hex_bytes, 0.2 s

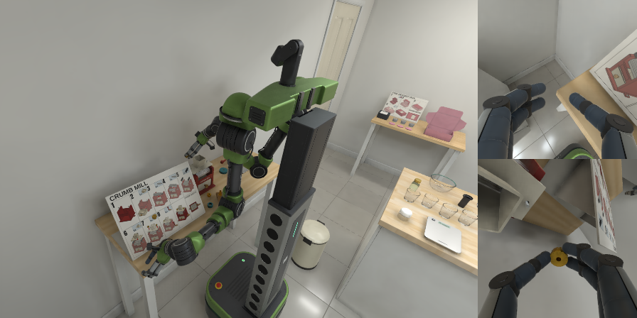R -196 720 1135, -60 70 -40, 21 -34 -92, 16, tips 0 -17 145, 12 15 146, -12 17 146. L -267 936 603, -63 77 -12, -19 0 98, 32, tips 0 25 145, 12 -24 146, -12 -24 147. Base. Camera 981, 6 53 84, 99 -11 0

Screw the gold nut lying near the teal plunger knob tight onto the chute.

84980C82B821919692FE7800800800800800800800800800800800800800800800BEF800800800800800800800800800800800800
